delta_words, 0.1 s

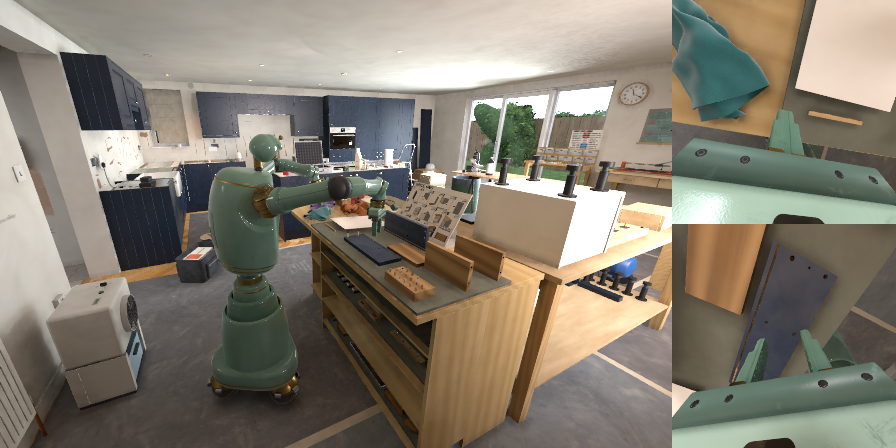R 185 453 1216, 0 100 0, -46 0 -89, 46. L -94 445 1714, 24 97 9, 42 -2 -91, 0. Base. Camera 1431, 0 32 95, 100 1 0

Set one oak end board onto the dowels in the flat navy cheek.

R right 33 up 11 near 48 tipnear 1 cw 14 L right 0 open 1 B500500500
